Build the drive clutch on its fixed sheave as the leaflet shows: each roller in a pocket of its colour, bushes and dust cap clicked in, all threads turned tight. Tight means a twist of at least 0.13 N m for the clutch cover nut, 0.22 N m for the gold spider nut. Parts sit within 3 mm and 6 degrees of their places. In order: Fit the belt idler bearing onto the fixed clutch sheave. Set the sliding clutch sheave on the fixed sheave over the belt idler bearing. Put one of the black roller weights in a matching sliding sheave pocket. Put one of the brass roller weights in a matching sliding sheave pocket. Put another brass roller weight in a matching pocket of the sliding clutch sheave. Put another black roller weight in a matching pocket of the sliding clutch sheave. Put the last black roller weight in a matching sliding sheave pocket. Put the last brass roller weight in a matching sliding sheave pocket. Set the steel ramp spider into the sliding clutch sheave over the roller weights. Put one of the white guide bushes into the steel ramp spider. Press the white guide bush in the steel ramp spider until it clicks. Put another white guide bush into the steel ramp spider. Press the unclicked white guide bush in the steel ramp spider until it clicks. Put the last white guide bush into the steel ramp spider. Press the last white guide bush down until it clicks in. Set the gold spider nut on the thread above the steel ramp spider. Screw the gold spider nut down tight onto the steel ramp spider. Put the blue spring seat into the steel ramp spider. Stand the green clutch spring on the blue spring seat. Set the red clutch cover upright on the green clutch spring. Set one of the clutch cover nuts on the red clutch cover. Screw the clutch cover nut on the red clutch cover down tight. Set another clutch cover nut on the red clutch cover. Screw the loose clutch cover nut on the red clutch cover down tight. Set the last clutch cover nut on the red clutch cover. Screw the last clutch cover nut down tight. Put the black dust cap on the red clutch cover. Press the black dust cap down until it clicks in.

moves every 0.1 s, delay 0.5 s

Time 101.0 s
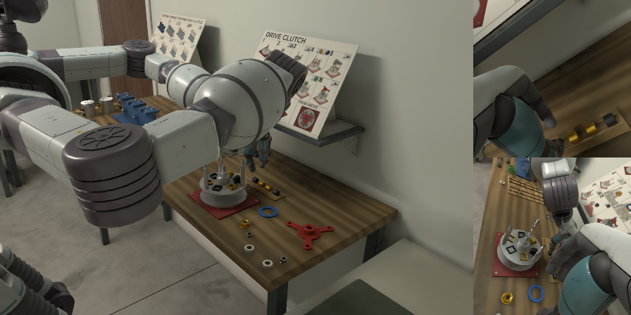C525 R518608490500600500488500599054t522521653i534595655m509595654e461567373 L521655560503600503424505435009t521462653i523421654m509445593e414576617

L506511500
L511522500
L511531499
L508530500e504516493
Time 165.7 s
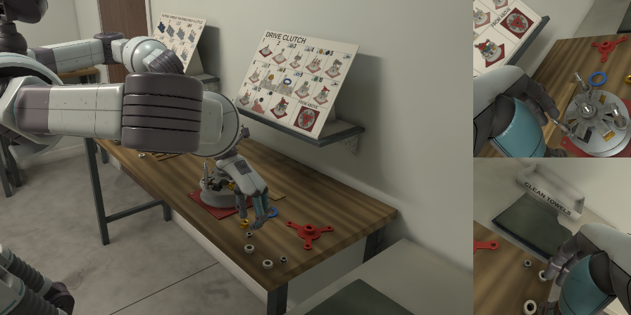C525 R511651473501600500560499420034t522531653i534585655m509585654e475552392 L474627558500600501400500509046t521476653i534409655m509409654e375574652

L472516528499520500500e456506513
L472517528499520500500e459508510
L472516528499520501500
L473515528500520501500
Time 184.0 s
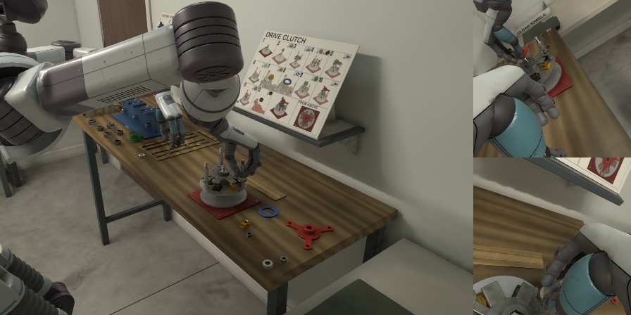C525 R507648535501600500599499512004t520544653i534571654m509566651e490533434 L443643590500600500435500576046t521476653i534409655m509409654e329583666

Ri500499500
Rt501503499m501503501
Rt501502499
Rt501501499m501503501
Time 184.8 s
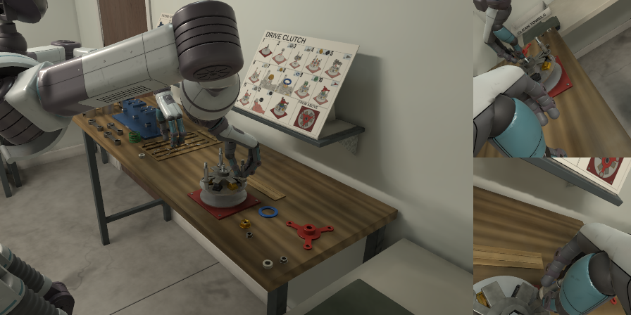C525 R507648535501600500599499512005t520544653i534571655m509568652e490533434 L443643590500600500435500576046t521476653i534409655m509409654e329583666

Rm500502502
R499503499
R499503499
hold
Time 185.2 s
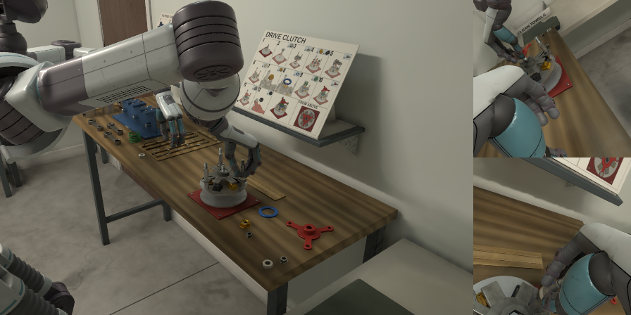C525 R507648535501600500599499513006t521544653i534571655m509568653e490533434 L443643590500600500435500576046t521476653i534409655m509409654e329583666

hold
R500503499
hold
hold
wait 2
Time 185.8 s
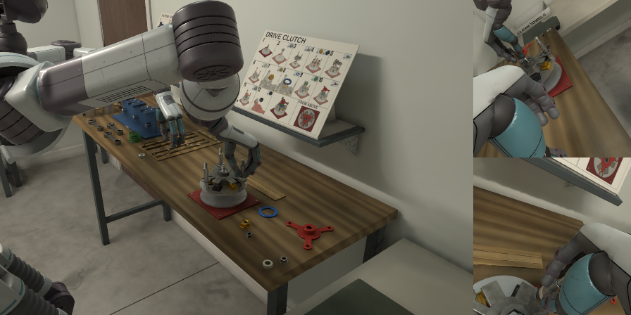C525 R507648535501600500599499512006t521544653i534572654m509568653e490533433 L443643590500600500435500576046t521476653i534409655m509409654e329583666

hold
hold
R500501499
R499500499
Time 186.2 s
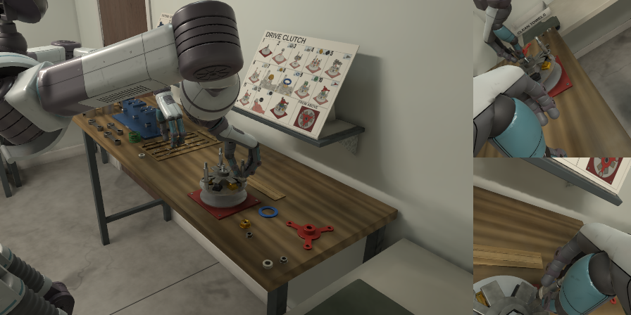C525 R507648535501600500599499513006t521544653i534571654m509568653e490533433 L443643590500600500435500576046t521476653i534409655m509409654e329583666

R500498499
R500497499
R500497500i500500501
hold
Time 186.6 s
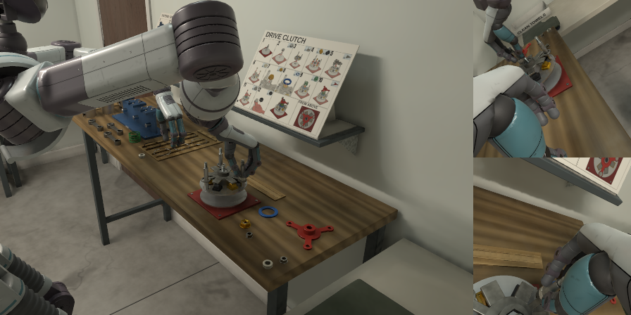C525 R507648535501600500599499513006t521544653i534571654m509568653e490533433 L443643590500600500435500576046t521476653i534409655m509409654e329583666

Ri500499500
Ri500498499
hold
hold
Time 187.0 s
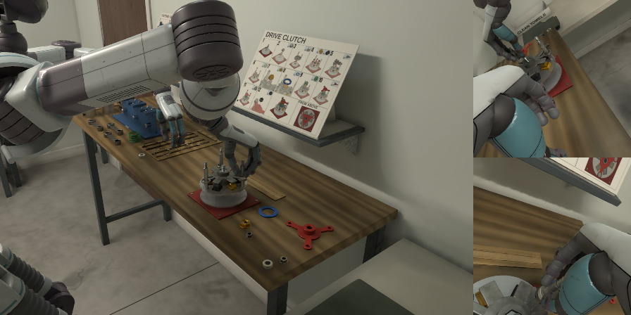C525 R507647534501600500599499513007t521544653i534571654m509570654e489532432 L443643590500600500435500576046t521476653i534409655m509409654e329583666

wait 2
R500501500
R500502500
R500504500
R500506500
R500508499
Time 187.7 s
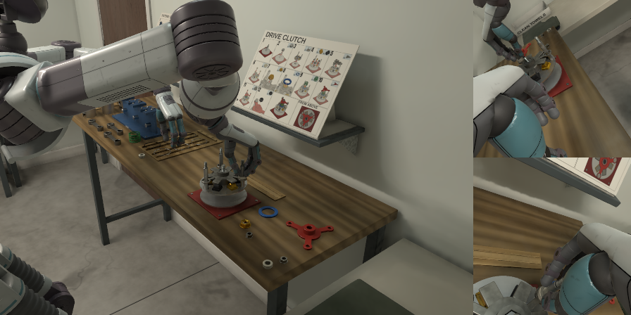C525 R507647534501600500599499513006t521544653i534571655m509570654e489532432 L443643590500600500435500576046t521476653i534409655m509409654e329583666

R500509500
R500510500
R500512500
R499515499t500502500
R499516499
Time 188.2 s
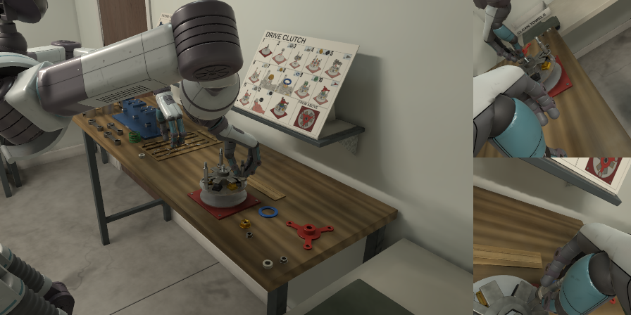C525 R507648534501600500599499512006t521544653i534571655m509569654e490533433 L443643590500600500435500576046t521476653i534409655m509409654e329583666

R499515499m500501502
R500515499
hold
hold
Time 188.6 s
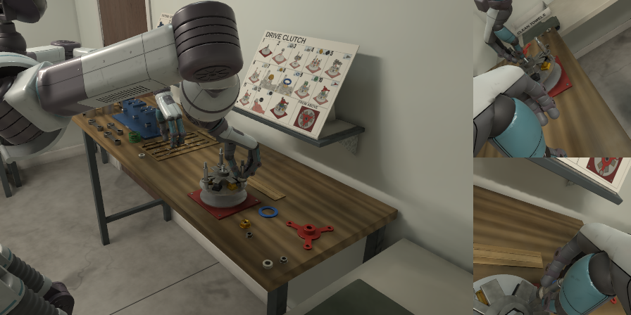C525 R507649534502600500599498512005t521543653i534570654m509568652e490534434 L443643589500600500435500576046t521476653i534409655m509409654e329583666

R500508499t500501500m500501501 L495501508500502500500t500497500i500504500m500503500
R500500499t500501500m500499500 L486503516500504500500t500495500i500506500m500505500
R500489499t500499500i500501500m500501500 L475505525500507500500
R500476500 L469505529499509500500t500496500i500503500m500504500
R499462500t500498500i500502500m500502500 L464505532499509500500t500498500i500502500m500501500e460500500
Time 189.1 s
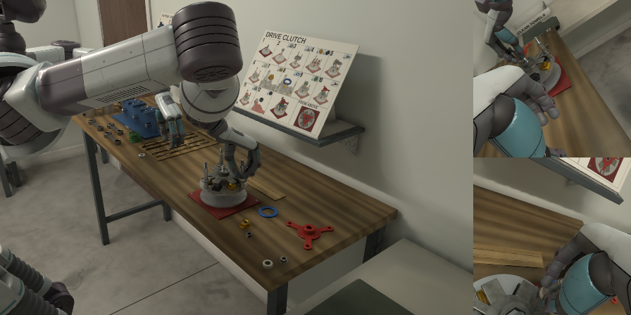C525 R507649535502600500599498513006t521543654i534570654m508568652e490534434 L442644589500600500435500576046t521476653i534409655m509409654e329583666

R500457497500499500500t500498500m500502500 L463507532500509501500t501490498i499506499m499505499e461498499
R503464485499493500500t500495500i500506500m500506501 L463507533500510501500t500499500i500501500m500501500e463498498
R508474472499487500500t500493499i500509500m500510501 L465507533500510501500t500496499i500502499m500503499e464499497
R510488462499483501500t501493499i500509500m500511501 L466508531500509501500t499503501i500497500m500498500e467500496
